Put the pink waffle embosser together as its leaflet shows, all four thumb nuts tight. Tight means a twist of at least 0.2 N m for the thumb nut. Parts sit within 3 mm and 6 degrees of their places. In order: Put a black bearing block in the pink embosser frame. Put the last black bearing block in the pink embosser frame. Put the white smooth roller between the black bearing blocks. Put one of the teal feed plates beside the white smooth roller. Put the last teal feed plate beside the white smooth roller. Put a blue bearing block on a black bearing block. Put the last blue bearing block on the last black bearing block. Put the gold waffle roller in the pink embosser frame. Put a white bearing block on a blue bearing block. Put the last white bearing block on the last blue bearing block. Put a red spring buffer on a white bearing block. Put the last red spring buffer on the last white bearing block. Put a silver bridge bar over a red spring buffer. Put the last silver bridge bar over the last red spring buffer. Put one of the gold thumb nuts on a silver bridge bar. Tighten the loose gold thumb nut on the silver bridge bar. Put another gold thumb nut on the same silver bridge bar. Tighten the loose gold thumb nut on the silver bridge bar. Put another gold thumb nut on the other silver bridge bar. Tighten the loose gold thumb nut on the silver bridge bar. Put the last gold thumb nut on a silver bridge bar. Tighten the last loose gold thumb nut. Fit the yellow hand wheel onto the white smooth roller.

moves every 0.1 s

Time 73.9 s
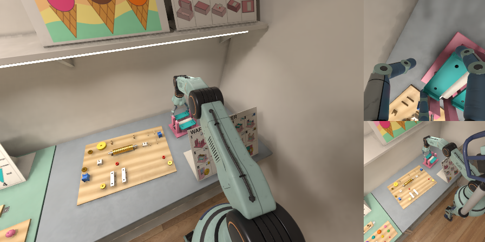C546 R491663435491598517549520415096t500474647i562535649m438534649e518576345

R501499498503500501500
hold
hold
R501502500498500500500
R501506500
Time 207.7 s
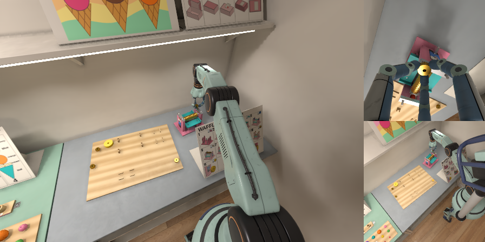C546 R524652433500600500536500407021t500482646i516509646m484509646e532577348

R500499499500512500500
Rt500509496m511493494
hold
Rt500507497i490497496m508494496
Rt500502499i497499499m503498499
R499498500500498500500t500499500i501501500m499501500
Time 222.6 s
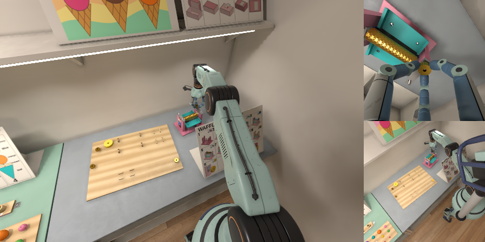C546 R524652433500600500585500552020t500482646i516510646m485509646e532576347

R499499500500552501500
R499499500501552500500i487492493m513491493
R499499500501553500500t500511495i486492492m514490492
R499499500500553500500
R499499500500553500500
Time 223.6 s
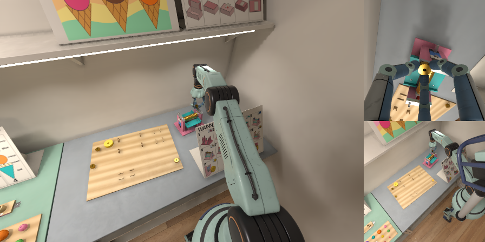C546 R523652433500600500530500405020t500482646i517509645m485509646e532576348

Rt500509496i488494494m510493494
R500499500500500500500t500507497i490496496m508494496
hold
Rt500505498i492497497m506495497
Rt500502499i497498499m502498499
R500498499500499500500t500499500i501500500m499500500
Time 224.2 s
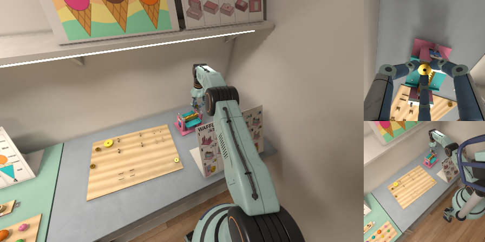C546 R523652433500600500526500403022t500481646i517510646m484509646e532577348

R500498500500492500500t500497500i503501500m498501500
R500499500500483500500t500497500m497502500
R500500500500467500500
R500500500500453500500t500498500m497502500
R500500500500446500500t500498500i501501500
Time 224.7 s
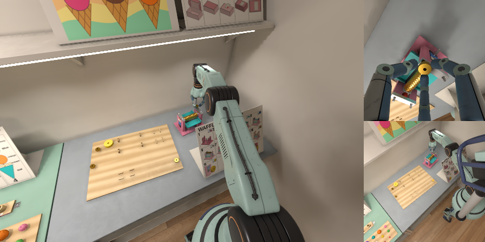C546 R523651433500600500568500426029t500477646i520511646m481511646e532576348

R500500500500445500500m498501500
R500500500500445500500i501501500m498501500
R500500500500445500500t500499500
R500500500500445500500
R500500500500446500500
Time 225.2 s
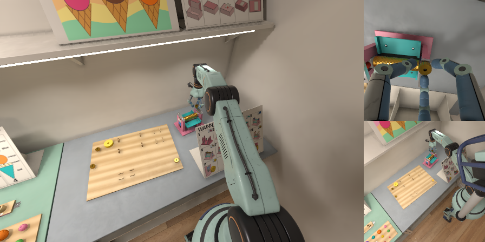C546 R523651433500600500598500520033t500475646i521512646m479512646e532576347

R500500500500445500500
R500500500500445500500
R500500500499445500500
R500500500499446500500
R500501500500445500500
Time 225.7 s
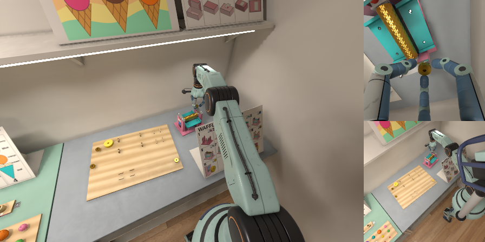C546 R523651433500600500533500595033t500475646i521512646m478512646e532577348

R500500500500445500500
R500500500500445500500
R500501500500444500500
R500500500500446499500
R500500500500445499500
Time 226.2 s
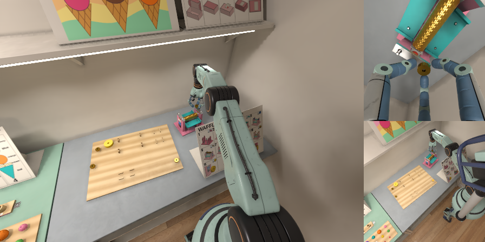C546 R523652433500600500435500576033t500475646i521512646m478512646e532576348

R500500500500445500500
R500500500500445500500
R500500500500445500500
R500500500500445500500
R500500500500445500500
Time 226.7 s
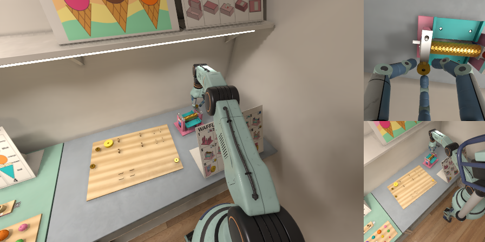C546 R523652433500600500400500493033t500475646i521512646m478512646e532576348

R500500500500445499500
R500500500500446499500
R500500500500445500500
R500500500500446500500
R500500500500449500500
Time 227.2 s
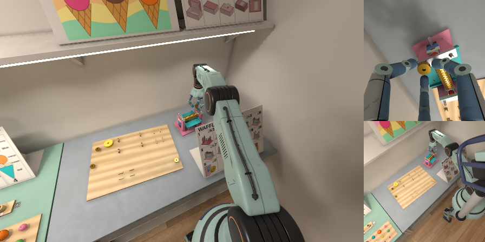C546 R523652433500600500455500411033t500475646i521512646m478512646e532576347

R500500500500468500500
hold
hold
R500500500500500500500
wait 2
Rt500504500i497498500m503498500
hold
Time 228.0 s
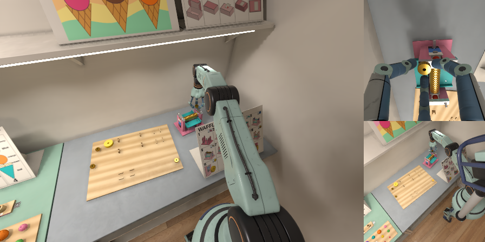C546 R523652433500600500492500400032t500476646i521512646m479512646e532576348

Rt500504500m503498500
Rt500504500i497498500m504498500
Rt500503499i496498499m505498499
Rt500512495i485492493m514492493
R500500500500504500500t500512494i485491492m514492492
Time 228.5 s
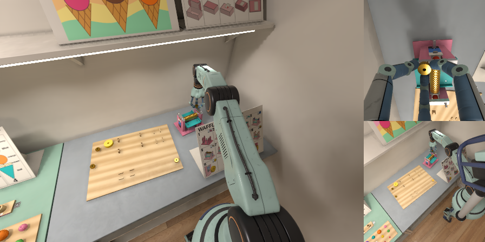C546 R523652433500600500492500400023t500480646i517510646m484510646e532576347

R500500500500522500500m512493493
R500500500500541500500t500510495
R500499500500551500500
R500499500500553500500t500512495i485492492m512491493
R500500499500553500500t500513493i483491490m514490491
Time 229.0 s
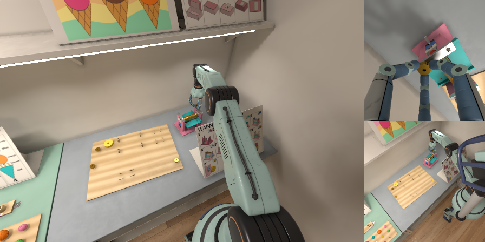C546 R523652433500600500436500423021t500481646i516509646m485509645e532577348

R500500499500552500500m515490491
R500499499500552500500t500514493
R500499500500552500500
R500499499500552500500t500515493i483490490m517490490
R500499499500553500500i482489489m517490489
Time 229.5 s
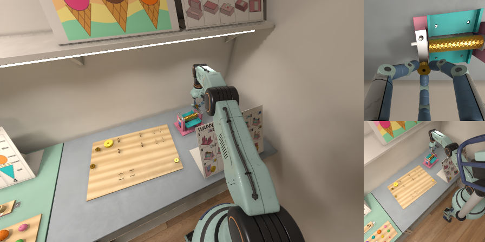C546 R523652433500600500402500521020t500481645i515509645m485509645e532577347

R500499499500553500500i483489489
R500499499500553500500
R500499499500552500500
R499499499500552500500
R499499499501552500500
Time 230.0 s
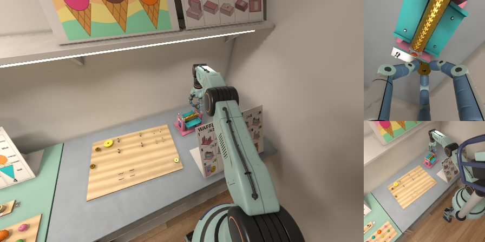C546 R523652433500600500464500593020t500482645i515509645m485509645e532577348

R499499499501553501500
R499499499500552501500
R499499499500552500500
R499499499500553500500
R499499499500553500500
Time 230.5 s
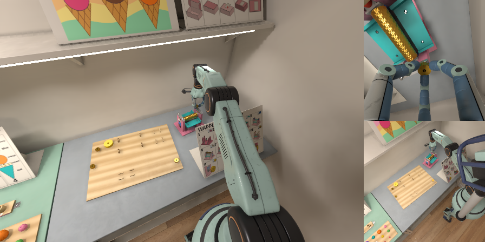C546 R524652433500600500558500581020t500482645i515509645m485509645e532577348

R499499499500553500500
R499499499501552500500
R499499499501553500500i482488489m517488489
R499499500500552500500
R499499500500552500500
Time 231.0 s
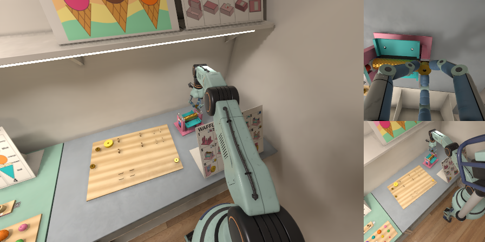C546 R524652433500600500600500496020t500482645i516509645m485509645e532577348

R499499500501552500500
R499499500501552500500
R499499500500552500500
R499499500500553500500
R499499500500550500500
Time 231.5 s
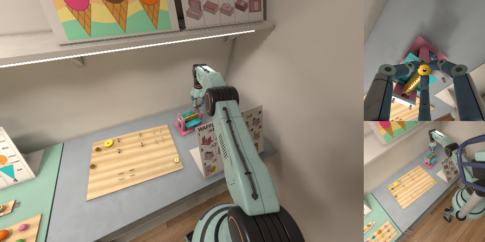C546 R523652433500600500560500420020t500482645i516509645m485509645e532577348

R499499500500531500500
Ri481489488m516487490
hold
R500499500500500500500
hold
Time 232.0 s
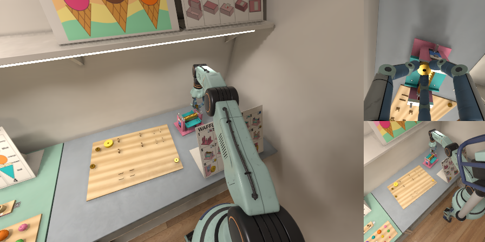C546 R523652433500600500526500403020t500482645i516509645m485509645e532577348

Rt500511495i485492492m512491493
R499498500t500504499i495497498m504497498
R499498500500499500500t500499500i501500500m499501500
R499498500500492500500t500497500i503501500m497502500
R500498500500483500500
